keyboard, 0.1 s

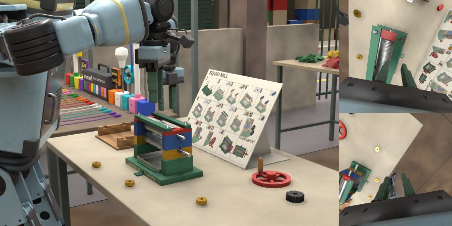R -37 229 1164, -1 100 0, -25 0 -97, 30. L -16 343 1568, 0 100 0, 85 0 53, 30. Base. Camera 544, 0 23 97, 100 2 0

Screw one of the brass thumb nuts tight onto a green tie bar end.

L> a1 r2 w22 q4
